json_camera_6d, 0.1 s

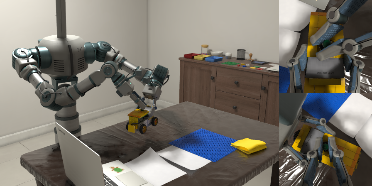R 14 54 1472, 68 73 12, -12 27 -96, 11. L 18 88 1489, -38 85 -37, -85 -15 51, 63. Base. Camera 648, -1 -96 -28
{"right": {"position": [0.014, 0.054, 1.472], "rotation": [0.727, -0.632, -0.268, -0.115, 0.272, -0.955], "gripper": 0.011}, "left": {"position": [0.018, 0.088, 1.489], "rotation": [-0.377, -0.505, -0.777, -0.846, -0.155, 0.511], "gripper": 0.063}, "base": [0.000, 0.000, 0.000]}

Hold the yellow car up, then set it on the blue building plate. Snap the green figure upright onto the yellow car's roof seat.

{"right": {"position": [0.014, 0.054, 1.472], "rotation": [0.732, -0.627, -0.268, -0.115, 0.274, -0.955], "gripper": 0.000}, "left": {"position": [0.018, 0.084, 1.487], "rotation": [-0.373, -0.511, -0.774, -0.846, -0.155, 0.510], "gripper": 0.054}, "base": [0.000, 0.000, 0.000]}
